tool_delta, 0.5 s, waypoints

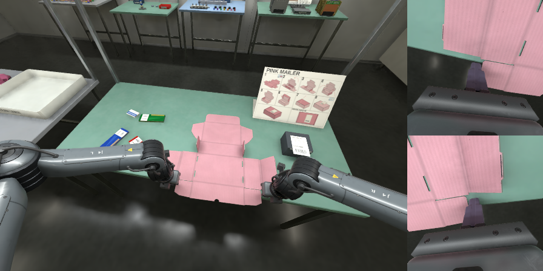R 276 686 211, 2 98 17, 99 0 -13, 0. L -145 685 266, 2 99 17, 99 0 -13, 0. Base. Head 8 52. Camera 711, 0 79 61, 100 0 0

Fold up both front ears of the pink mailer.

R500479505501500500500 L499505513500500500501 B500500500
